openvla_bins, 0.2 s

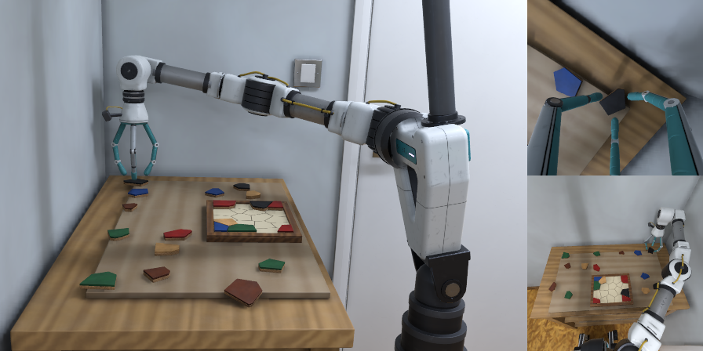R -367 -7 1674, -4 97 25, -15 -25 96, 56, tips 0 -35 200, 30 17 200, -30 17 200. Base. Camera 476, 4 -97 -25

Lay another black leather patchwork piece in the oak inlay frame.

128 128 128 128 128 128 82 128 128 128 128 128 128 128 128 128 128 128 128
